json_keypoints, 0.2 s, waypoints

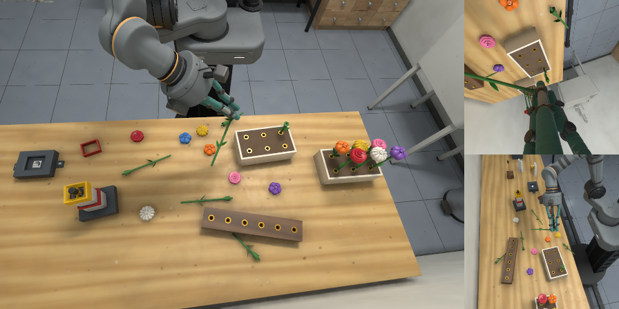R 419 51 222, -1 65 -76, -92 -31 -26, 17. Base. Camera 764 -32 730, -40 12 -91, 10 99 9
{"arm": {"points": [419.4, -27.7, 312.9, 435.5, 56.3, 226.7, 401.8, 44.9, 217.2]}, "base": [0.0, 0.0, 0.000]}

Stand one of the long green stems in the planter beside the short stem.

{"arm": {"points": [425.3, -2.5, 301.3, 441.0, 93.0, 228.5, 408.9, 88.5, 223.0]}}
